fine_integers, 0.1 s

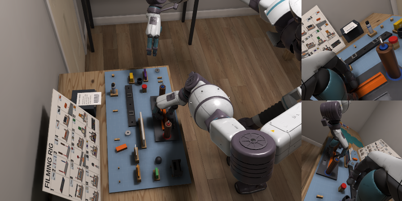R 664 -294 186, 7 18 -98, 31 93 19, 32, tips 21 31 154, 33 84 155, 9 84 154. L 649 7 55, 3 0 -100, -100 5 -3, 9, tips 22 -44 151, 33 -73 153, 8 -74 153. Base. Camera 828 760 1167, -9 -60 -79, -99 13 1
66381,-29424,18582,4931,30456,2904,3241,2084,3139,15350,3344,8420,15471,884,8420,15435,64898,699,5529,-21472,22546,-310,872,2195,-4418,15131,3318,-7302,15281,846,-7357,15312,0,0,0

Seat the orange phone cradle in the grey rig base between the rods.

66544,-29384,18531,4536,30575,3221,3288,2096,3079,15343,3342,8424,15469,882,8335,15434,64887,732,5542,-21476,22546,-304,0,2254,-5209,14900,3274,-6940,15240,847,-6927,15167,15,1,-1
